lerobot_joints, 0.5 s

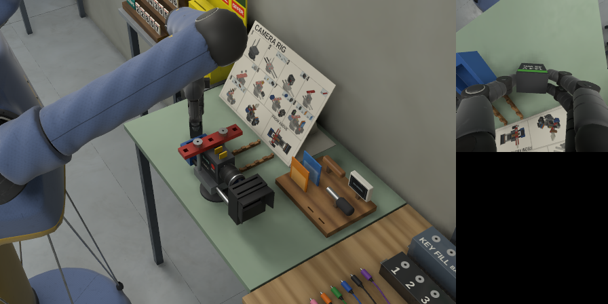R joints 114 -4 -113 107 -60 16 120, 580 221 96, 0 0 -100, 17 98 0, 50, tips 0 -37 176, 15 35 178, -15 36 178. Torso joints 628. Base. Camera 406 -1204 1342, 14 70 -70, 98 -20 -1
{"j1.pos": 114.1, "j2.pos": -3.6, "j3.pos": -112.9, "j4.pos": 107.3, "j5.pos": -60.2, "j6.pos": 15.6, "j7.pos": 120.2, "grip.pos": 33, "thumb_x.pos": 0.0, "thumb_y.pos": -36.7, "thumb_z.pos": 176.0, "index_x.pos": 15.2, "index_y.pos": 35.4, "index_z.pos": 177.8, "middle_x.pos": -15.2, "middle_y.pos": 35.5, "middle_z.pos": 177.7, "t1.pos": 627.9, "forward.pos": 0.0, "left.pos": 0.0, "turn_left.pos": 0.0}

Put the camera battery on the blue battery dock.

{"j1.pos": 124.2, "j2.pos": -0.1, "j3.pos": -113.1, "j4.pos": 111.9, "j5.pos": -56.9, "j6.pos": 23.1, "j7.pos": 82.6, "grip.pos": 23, "thumb_x.pos": 0.0, "thumb_y.pos": -9.1, "thumb_z.pos": 167.1, "index_x.pos": 15.2, "index_y.pos": 13.5, "index_z.pos": 171.8, "middle_x.pos": -15.2, "middle_y.pos": 14.6, "middle_z.pos": 171.8, "t1.pos": 628.2, "forward.pos": 0.0, "left.pos": 0.0, "turn_left.pos": 0.0}
